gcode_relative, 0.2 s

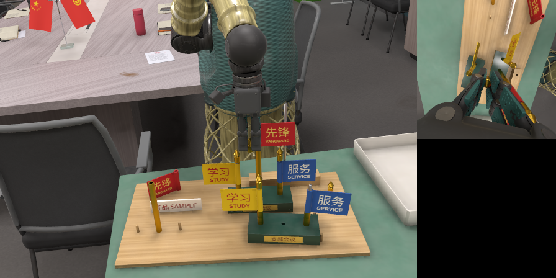R 829 -5 249, -1 0 -100, -100 5 1, 11. Base. Camera 1744 -4 765, -87 -9 -48, -6 99 -8

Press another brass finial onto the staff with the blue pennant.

G91 G1 X18.3 Y42.0 Z3.8 A0.0 B0.0 C0.0 S0.0
